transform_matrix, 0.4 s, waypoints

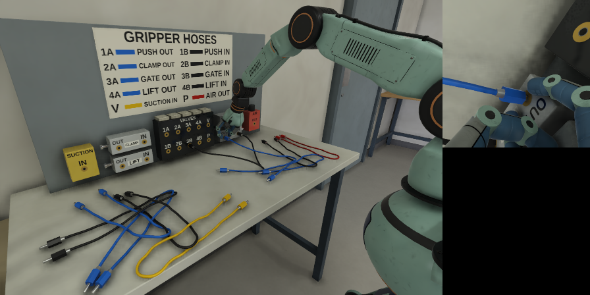R 715 -74 57, 41 1 -91, 91 0 41, 36, tips 0 28 100, 24 8 144, -24 7 144. Base. Camera -55 592 413, 72 -59 -37, -64 -77 -1
matrix: -0.003 0.911 0.413 0.715 1.000 0.000 0.008 -0.074 0.007 0.413 -0.911 0.057; gripper: 0.036; thumb: 0.000 0.028 0.100; index: 0.024 0.008 0.144; middle: -0.024 0.007 0.144
base: 0.000 0.000 0.000

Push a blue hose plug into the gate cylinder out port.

matrix: 0.006 0.909 0.416 0.715 1.000 -0.008 0.004 -0.074 0.007 0.416 -0.909 0.057; gripper: 0.031; thumb: 0.000 0.028 0.102; index: 0.021 0.010 0.146; middle: -0.014 0.016 0.149
